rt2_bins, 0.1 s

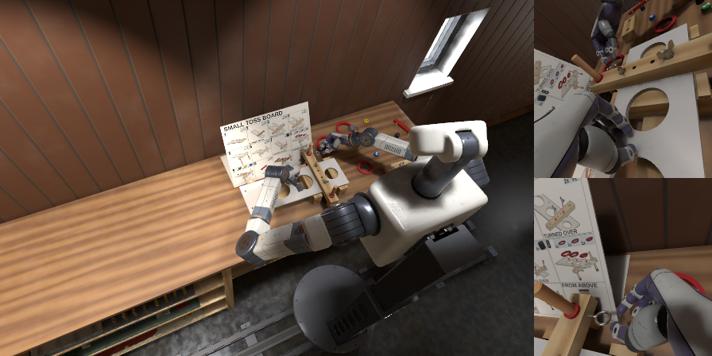R 577 -104 86, -6 76 -65, 98 -9 -20, 4, tips 15 34 124, 16 61 125, 6 44 74, -10 40 66, -21 39 60. L 480 111 80, 5 -10 -99, -49 86 -11, 13, tips 16 -33 124, 21 -61 126, 4 -61 125, -13 -62 122, -27 -64 109. Base. Camera -200 616 1362, 48 -27 -84, -40 -91 6

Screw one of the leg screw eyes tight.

0 128 128 128 129 113 140 245 128 128 128 128 128 128 128 128 128 128 128 128 128 128 128 128 128 128 128 128 128 183 128 128 128 128 128 128 128 128 128 128 128 128 128 128 128 128 128 128
